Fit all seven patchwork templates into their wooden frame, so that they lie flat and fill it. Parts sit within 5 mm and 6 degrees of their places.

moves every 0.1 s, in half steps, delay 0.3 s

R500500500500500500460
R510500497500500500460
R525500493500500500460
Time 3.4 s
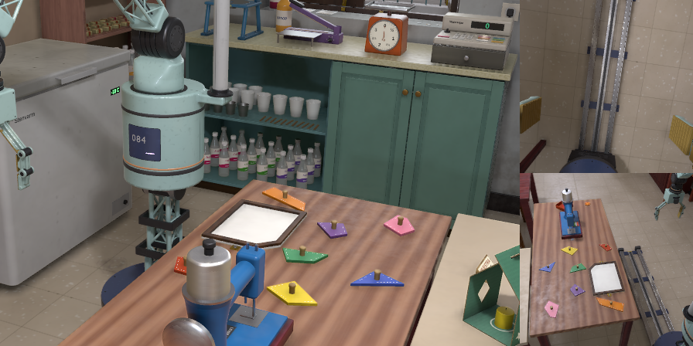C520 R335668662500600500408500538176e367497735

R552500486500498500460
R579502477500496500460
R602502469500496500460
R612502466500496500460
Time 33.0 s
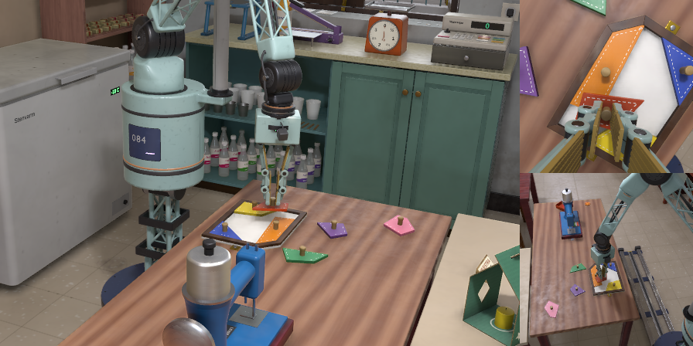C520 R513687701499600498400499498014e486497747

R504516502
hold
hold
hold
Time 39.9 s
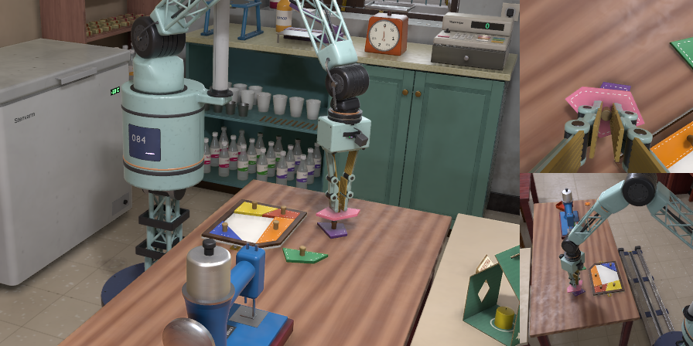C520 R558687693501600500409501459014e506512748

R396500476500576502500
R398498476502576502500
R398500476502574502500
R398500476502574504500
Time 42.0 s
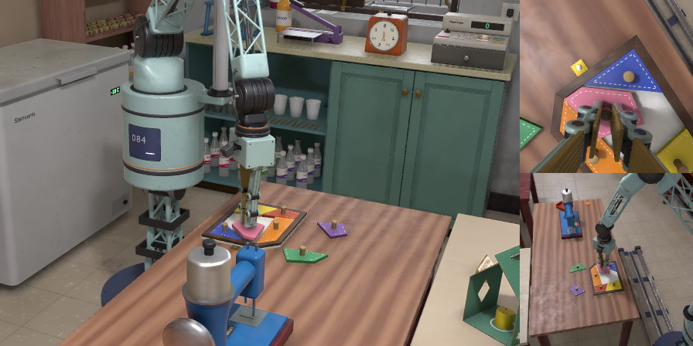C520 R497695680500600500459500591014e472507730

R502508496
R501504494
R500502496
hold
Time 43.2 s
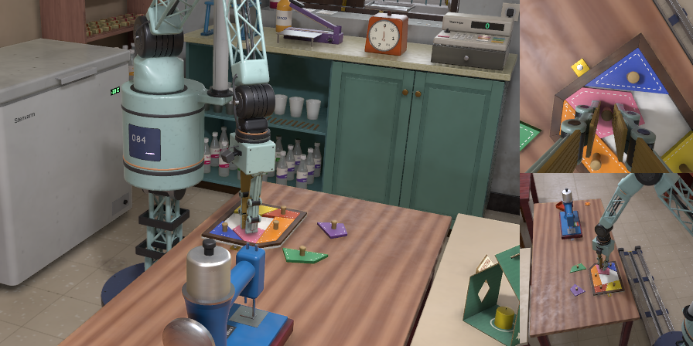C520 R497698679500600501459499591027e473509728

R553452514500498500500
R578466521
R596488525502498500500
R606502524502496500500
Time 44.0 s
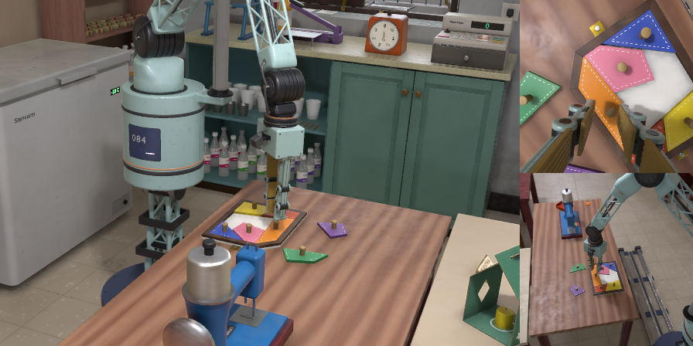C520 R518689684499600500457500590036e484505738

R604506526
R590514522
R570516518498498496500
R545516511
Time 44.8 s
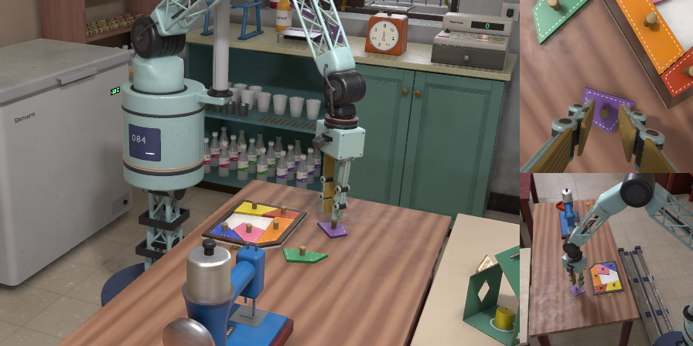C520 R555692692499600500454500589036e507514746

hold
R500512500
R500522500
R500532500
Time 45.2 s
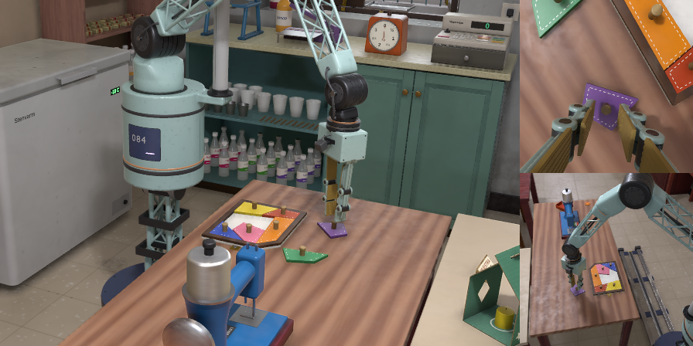C520 R556693693500600500454500589036e507516746

R498530500500500500464
R498522500
R500510500
hold
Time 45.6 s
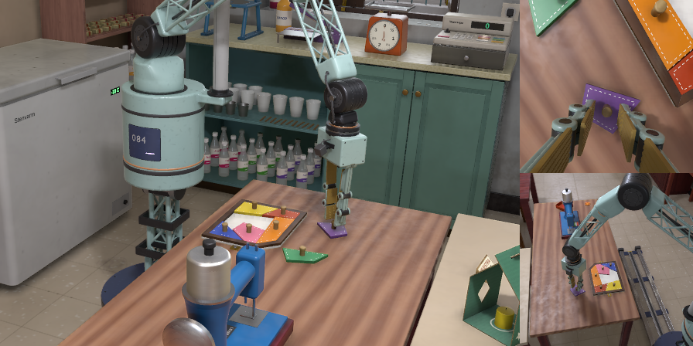C520 R556697693500600500454500589036e508518745

hold
R500502500
hold
hold
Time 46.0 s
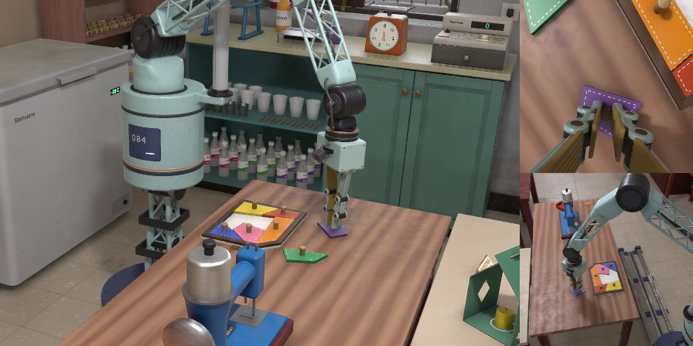C520 R556700693500600500454500589015e509520744

hold
R498486500498498500500
R494470501500492500500
R482450502500474500500
R468444502500454500500
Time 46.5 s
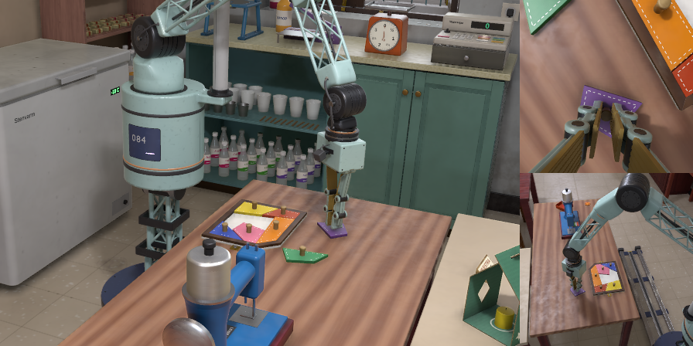C520 R556700693500600500454500589014e509520744

R455450503502438500500
R449466506502430502500
R447486504502428502500
R447496504502426502500
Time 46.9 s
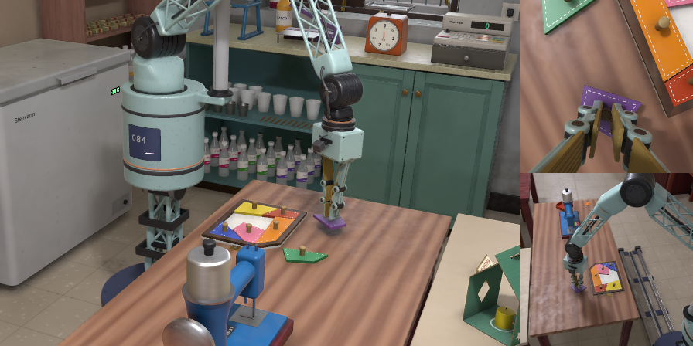C520 R554693693500600499443501582014e505512746

R447498504500426502500
R449502504500426502500
R447500504500428502500
R447500504500428502500
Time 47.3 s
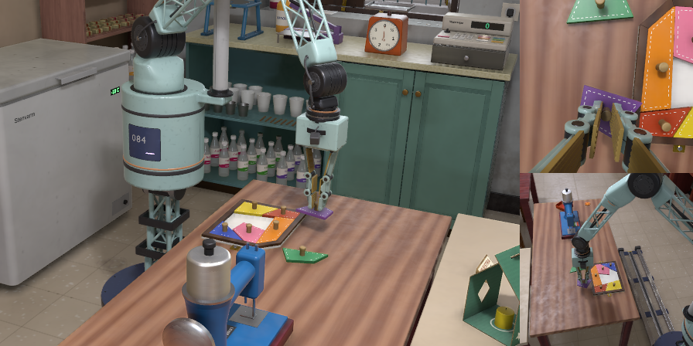C520 R543687694501600500411501545014e498506747

R447500504502426502500
R447500504502426502500
R449500504500426502500
R449500506500428502500
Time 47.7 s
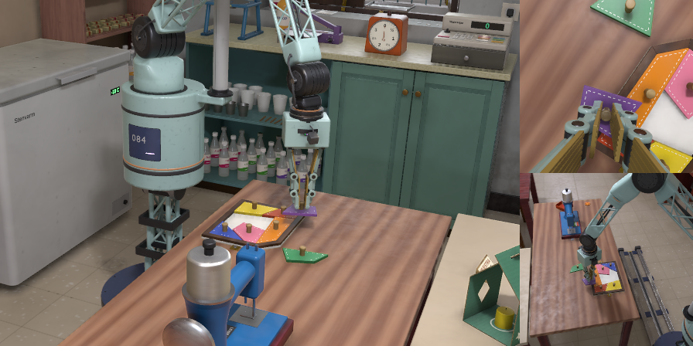C520 R532687695501600500401501488014e492503746

R447500504500428502500
R447500504500426502500
R449506504500428502500
R451514505500430502500
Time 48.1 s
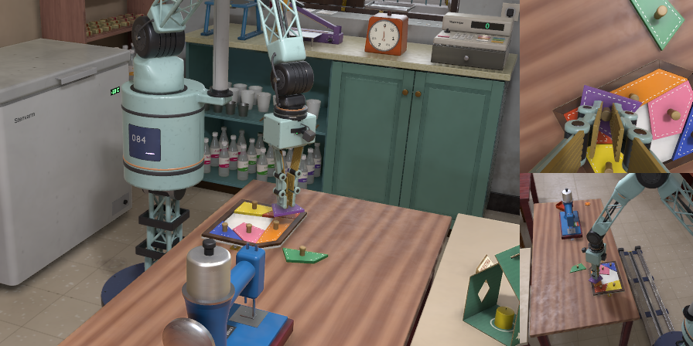C520 R521687696501600500420501439014e486500744

R457524503500440502500
R465530504500450502500
R478530502500468502500
R490524501500484502500
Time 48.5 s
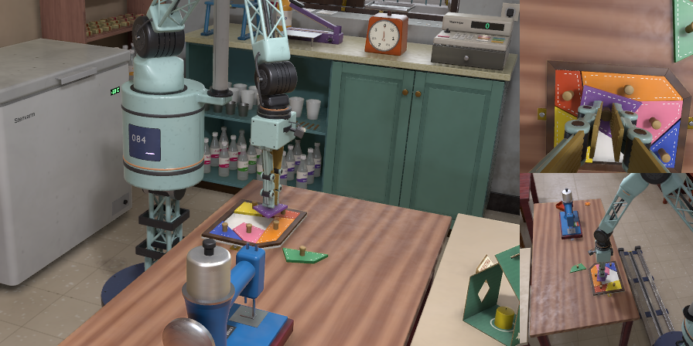C520 R510688697501600500461500408014e481498743

R496514502
hold
hold
hold
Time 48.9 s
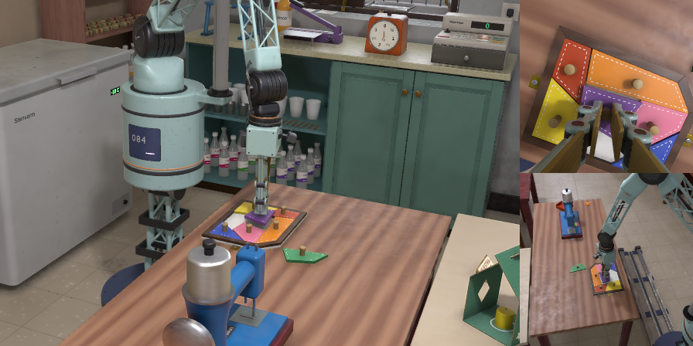C520 R505694698500600500485500401014e480501739

R502504500
R500508500
R500514500
R500514500
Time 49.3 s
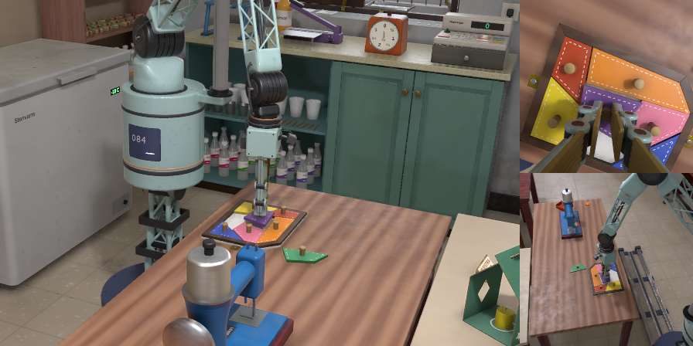C520 R505695698500600500485500401014e481502739

R500512498
R500508498
R502506498
hold
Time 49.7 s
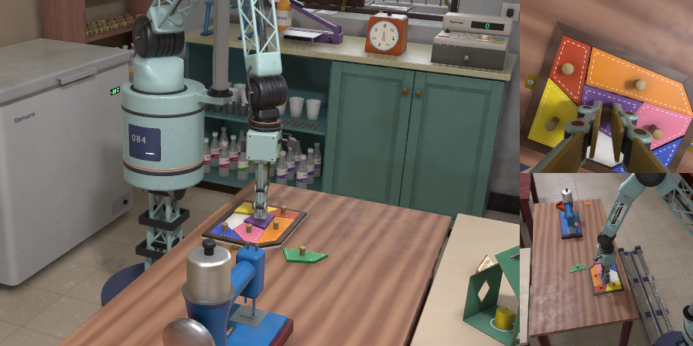C520 R505697698500600500485500401014e481504737

hold
hold
R500500500500500500522
hold
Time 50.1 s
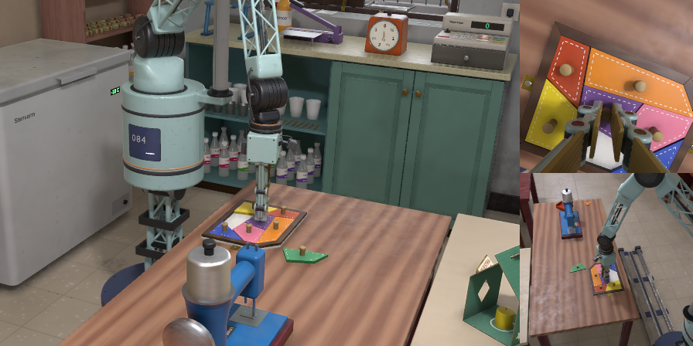C520 R505698698500600500485500401014e482505737

R500498500
R500494498
R502482496
R505468492
R517456474
R530454449
R545472423
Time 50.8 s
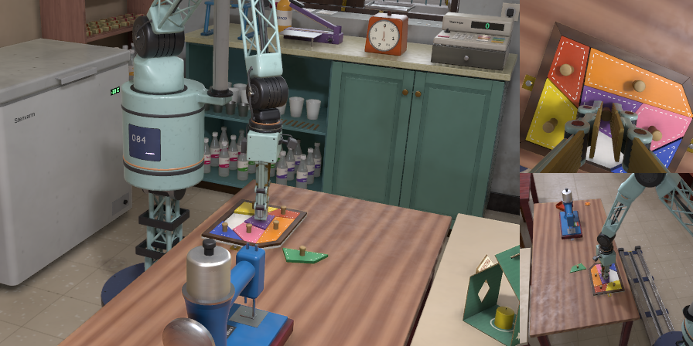C520 R506697697500600500485500401015e482504737

R555490408
R560502400500498500500
R560502398
R560504398498498498500
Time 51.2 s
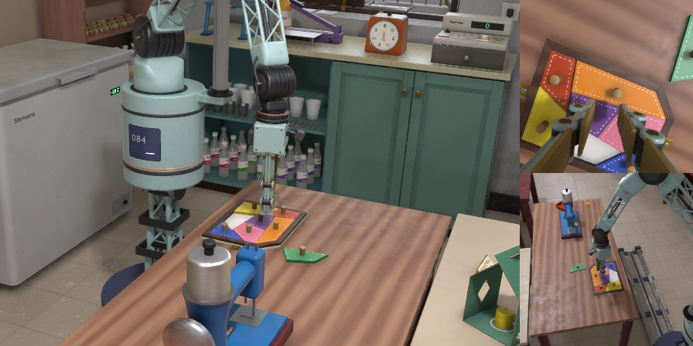C520 R511688688500600500485500401036e481502739

R560510400
R552516413
R542518430494498497500
R527518453
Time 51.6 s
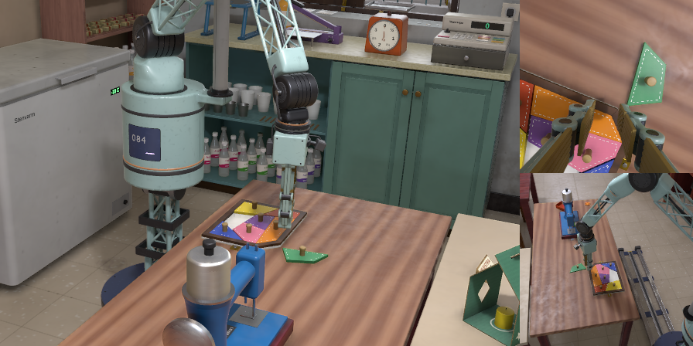C520 R521688670499600502486501401036e485513731

R515518474
R505512489
R502506496
hold
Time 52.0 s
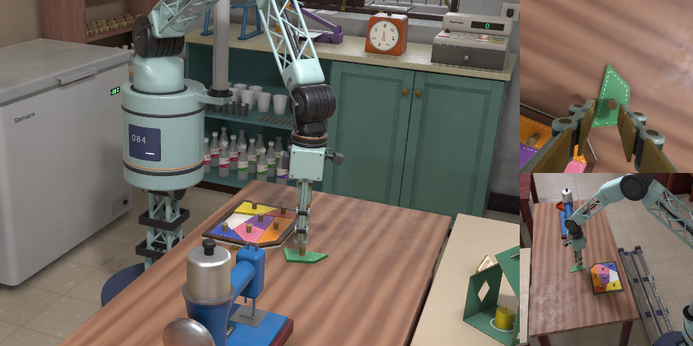C520 R531691653499600502487502401036e488525724

hold
R500512500
R500524500
R500532500
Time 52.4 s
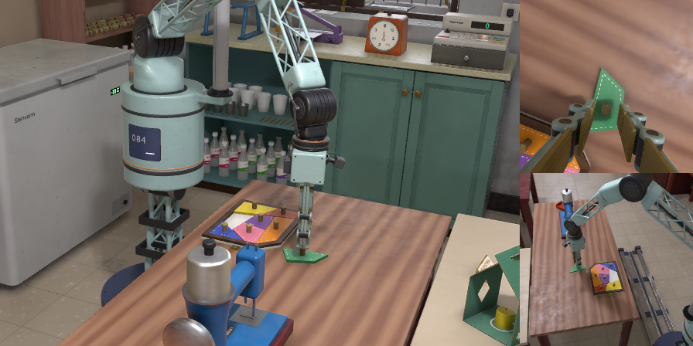C520 R532693651500600500487500401036e489526724

R500530500500500500464
R500520500
R500512500
hold
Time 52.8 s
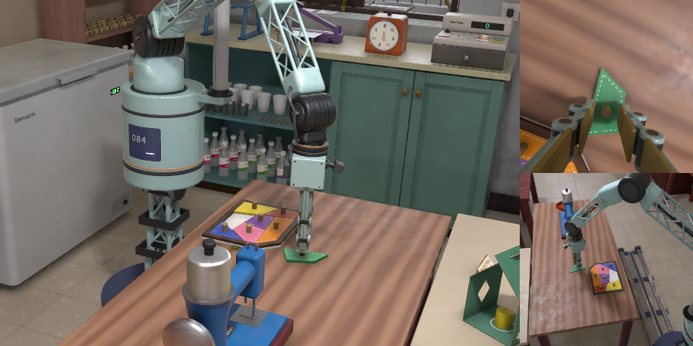C520 R532697651500600500487500401036e489529723

hold
hold
hold
hold
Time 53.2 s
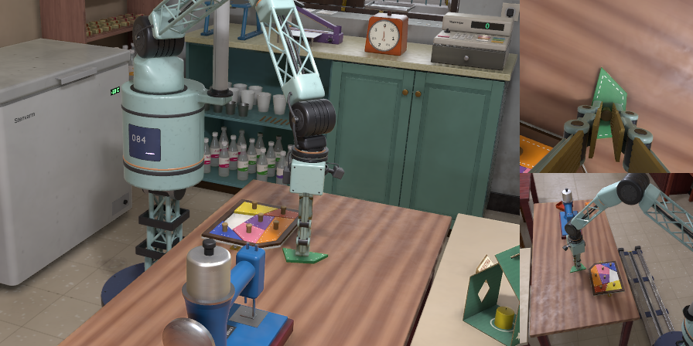C520 R532700651500600500487500401015e490530722

R498486502500502500500
R495470506500506500500
R482446518500522500500
R470436533500538500500
R454448551502556500500
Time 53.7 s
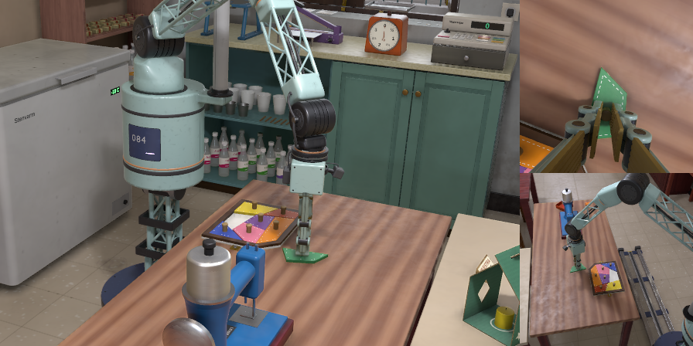C520 R532700652500600500487500401013e490530722

R445470560504566500500
R440490564504572500500
R440496566504574502500
R442500566504574502500
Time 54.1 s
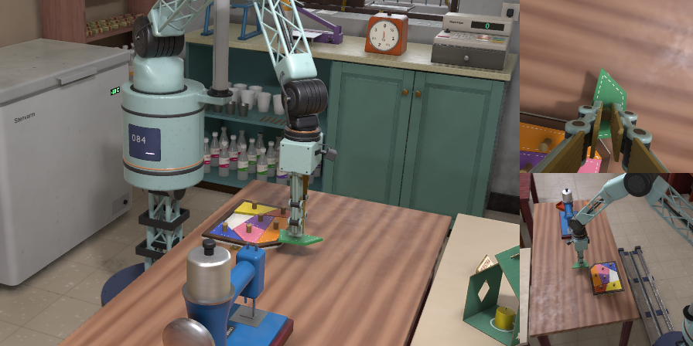C520 R526688658501600498463499407013e485517728

R442502564504572502500
R442500564504572502500
R442500566504572502500
R442500566504572502500
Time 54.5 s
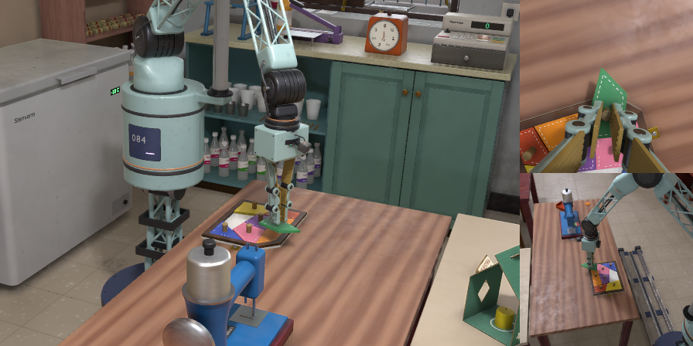C520 R514687671501600498422500438013e479507733

R440500564504572500500
R440504564504572500500
R445510560504570500500
R454524551504558502500
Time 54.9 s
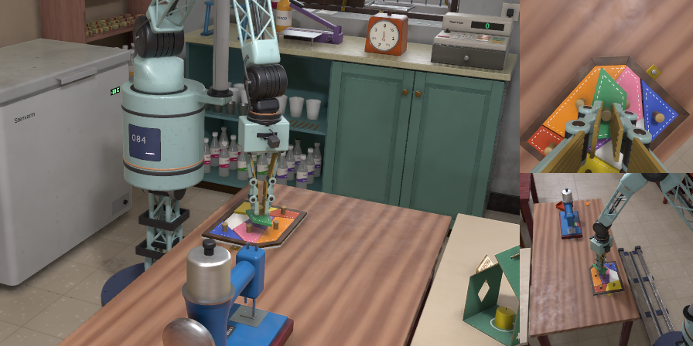C520 R503687685500600499401500485013e475500737

R465534540504544502500
R479536524502526502500
R491526511502512502500
R498514504
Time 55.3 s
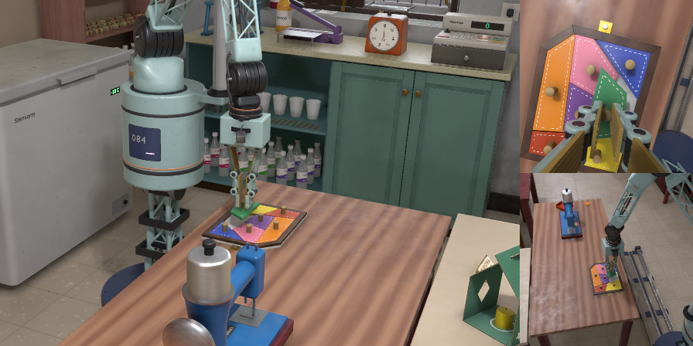C520 R492689697501600499405501533013e470496739

hold
hold
hold
R500502498
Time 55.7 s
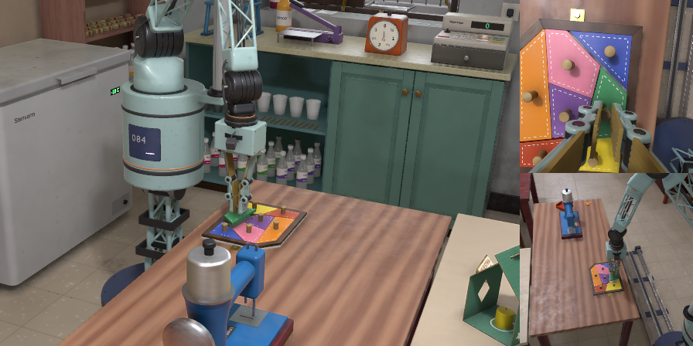C520 R489695701500600500410500544013e471499736

R500506498
R500512500
R500514500
R500514500
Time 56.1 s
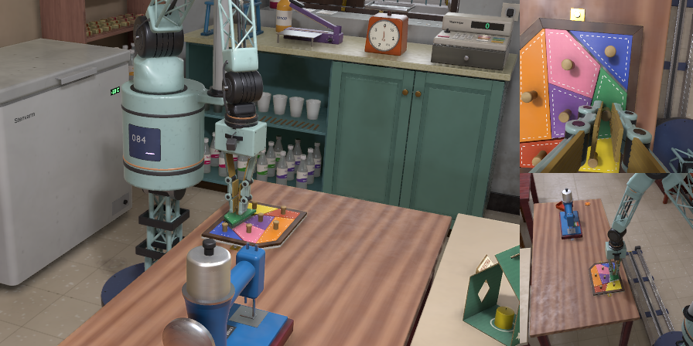C520 R489695700500600500410500544013e471499736

R498512500
hold
hold
hold
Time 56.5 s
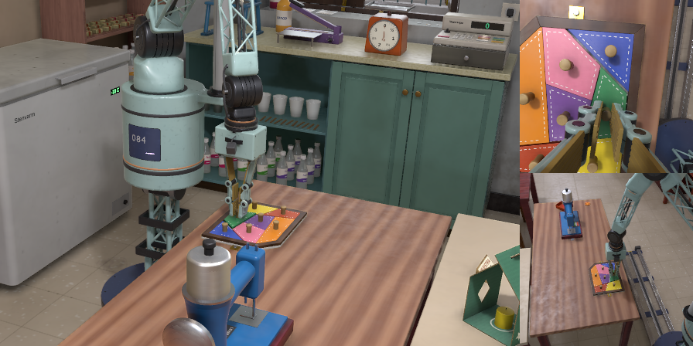C520 R489697700500600500410500544013e472501734

R502500500500500500523
R500498500
R500496500
R500494500
R500482500
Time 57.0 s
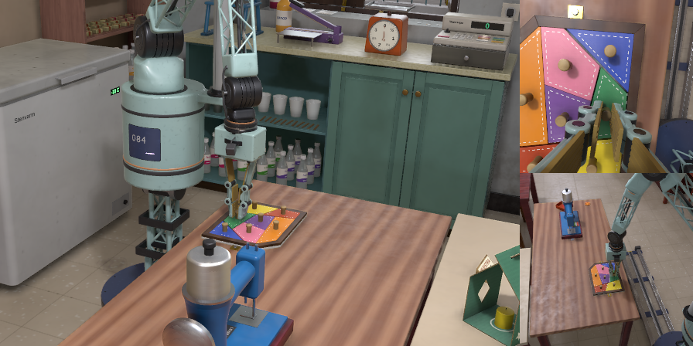C520 R489698700500600500410500544013e472502734

R500464500
R500430500
R500406500500500500540
R500400502500500500540
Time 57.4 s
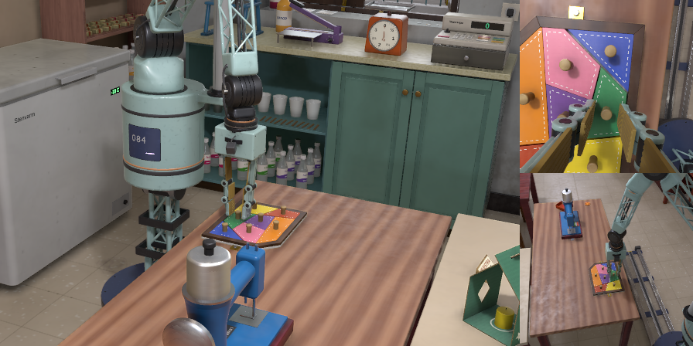C520 R489697700500600500410500544036e472501735

R500414500500500500540
R500442500502500500540
R500464500502500500540
R500484500502500502540
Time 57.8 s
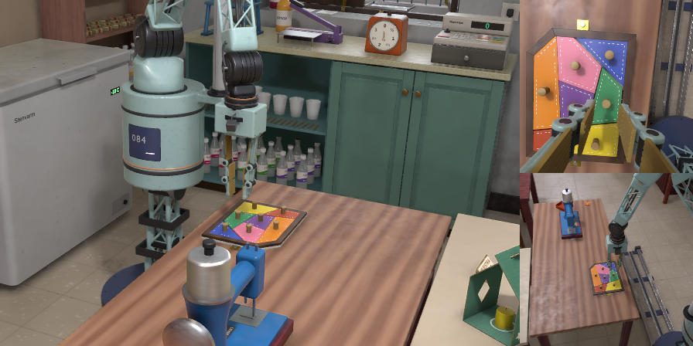C520 R489680700500600499410501544038e466488745

R500494498502500502540
R500500500500500500540
R500502500500502500540
R500500500500500500540
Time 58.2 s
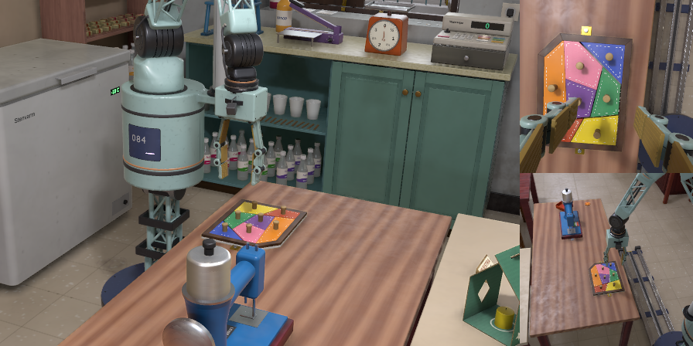C520 R489671700500600500410500544094e463483751

R500500500500500500539
R500500500
hold
hold
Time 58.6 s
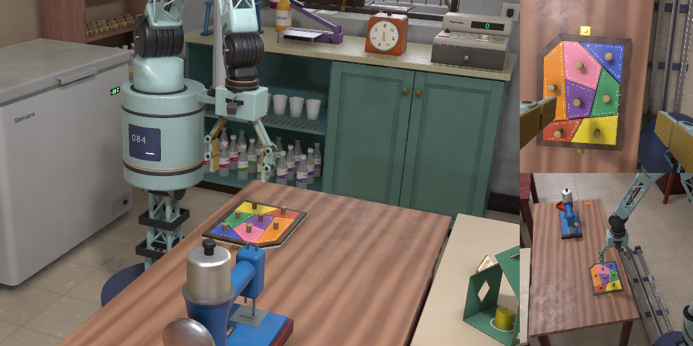C520 R489671700500600500410500544151e464483751

hold
hold
hold
hold
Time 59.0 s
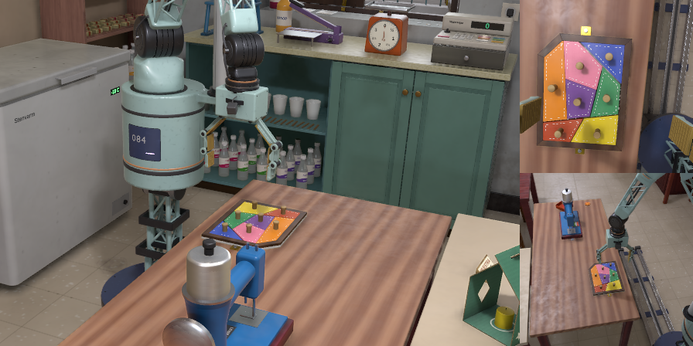C520 R489671700500600500410500544176e464483751

hold
hold
hold
hold
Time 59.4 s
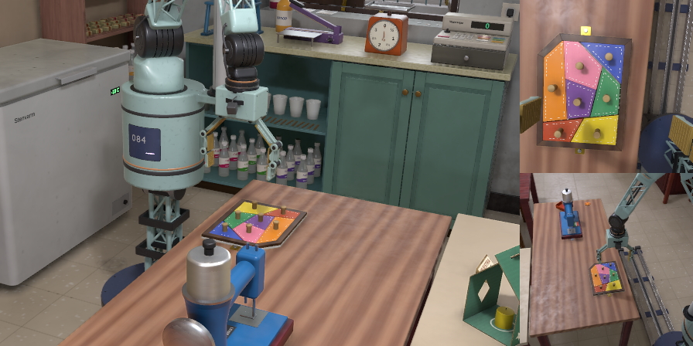C520 R489671700500600500410500544176e464483751

hold
hold
hold
hold
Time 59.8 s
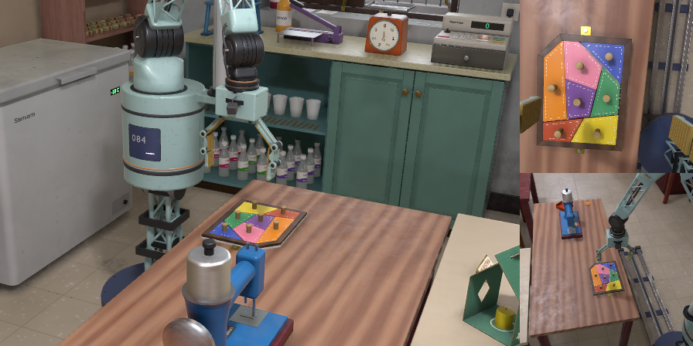C520 R489671700500600500410500544176e464483751

done
